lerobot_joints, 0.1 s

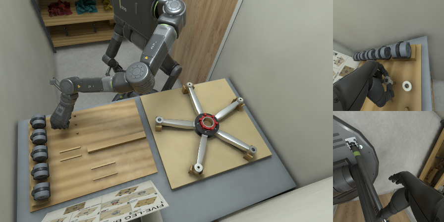R joints -21 5 -3 56 6 -65 60, -42 -211 488, -65 53 -54, 3 -69 -72, 96, tips 15 -12 123, 21 106 124, 4 106 125, -12 107 122, -28 104 102. L joints 74 22 -98 74 40 -62 82, 595 111 860, 0 0 -100, -98 -20 0, 2, tips 18 -33 106, 19 -58 108, 7 -43 67, -9 -40 60, -21 -40 54. Torso joints 365. Base. Camera 687 720 1776, -46 -30 -84, -68 73 11
{"right_j1.pos": -20.9, "right_j2.pos": 4.6, "right_j3.pos": -3.0, "right_j4.pos": 56.4, "right_j5.pos": 6.3, "right_j6.pos": -65.3, "right_j7.pos": 60.3, "right_grip.pos": 100, "right_thumb_x.pos": 15.1, "right_thumb_y.pos": -12.1, "right_thumb_z.pos": 123.1, "right_index_x.pos": 21.1, "right_index_y.pos": 105.7, "right_index_z.pos": 124.2, "right_middle_x.pos": 4.0, "right_middle_y.pos": 106.4, "right_middle_z.pos": 125.3, "right_ring_x.pos": -12.5, "right_ring_y.pos": 106.7, "right_ring_z.pos": 121.6, "right_little_x.pos": -28.0, "right_little_y.pos": 104.4, "right_little_z.pos": 102.2, "left_j1.pos": 73.5, "left_j2.pos": 21.8, "left_j3.pos": -98.4, "left_j4.pos": 73.6, "left_j5.pos": 39.9, "left_j6.pos": -61.7, "left_j7.pos": 82.2, "left_grip.pos": 2, "left_thumb_x.pos": 17.5, "left_thumb_y.pos": -33.3, "left_thumb_z.pos": 106.3, "left_index_x.pos": 18.9, "left_index_y.pos": -57.8, "left_index_z.pos": 108.2, "left_middle_x.pos": 6.6, "left_middle_y.pos": -43.4, "left_middle_z.pos": 67.5, "left_ring_x.pos": -9.4, "left_ring_y.pos": -39.9, "left_ring_z.pos": 59.7, "left_little_x.pos": -21.1, "left_little_y.pos": -39.6, "left_little_z.pos": 53.9, "t1.pos": 364.8, "forward.pos": 0.0, "left.pos": 0.0, "turn_left.pos": 0.0}

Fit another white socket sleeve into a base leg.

{"right_j1.pos": -20.9, "right_j2.pos": 4.6, "right_j3.pos": -3.0, "right_j4.pos": 56.5, "right_j5.pos": 6.2, "right_j6.pos": -65.3, "right_j7.pos": 60.3, "right_grip.pos": 100, "right_thumb_x.pos": 14.9, "right_thumb_y.pos": -12.0, "right_thumb_z.pos": 123.1, "right_index_x.pos": 21.1, "right_index_y.pos": 105.6, "right_index_z.pos": 124.3, "right_middle_x.pos": 3.9, "right_middle_y.pos": 106.3, "right_middle_z.pos": 125.3, "right_ring_x.pos": -12.6, "right_ring_y.pos": 106.7, "right_ring_z.pos": 121.6, "right_little_x.pos": -28.2, "right_little_y.pos": 104.3, "right_little_z.pos": 102.2, "left_j1.pos": 76.7, "left_j2.pos": 28.8, "left_j3.pos": -97.3, "left_j4.pos": 83.1, "left_j5.pos": 43.0, "left_j6.pos": -62.0, "left_j7.pos": 76.5, "left_grip.pos": 0, "left_thumb_x.pos": 17.9, "left_thumb_y.pos": -39.1, "left_thumb_z.pos": 103.5, "left_index_x.pos": 20.3, "left_index_y.pos": -49.2, "left_index_z.pos": 103.7, "left_middle_x.pos": 6.6, "left_middle_y.pos": -43.4, "left_middle_z.pos": 64.5, "left_ring_x.pos": -9.5, "left_ring_y.pos": -40.1, "left_ring_z.pos": 58.4, "left_little_x.pos": -20.9, "left_little_y.pos": -40.7, "left_little_z.pos": 52.7, "t1.pos": 364.7, "forward.pos": -0.1, "left.pos": 0.2, "turn_left.pos": 0.0}
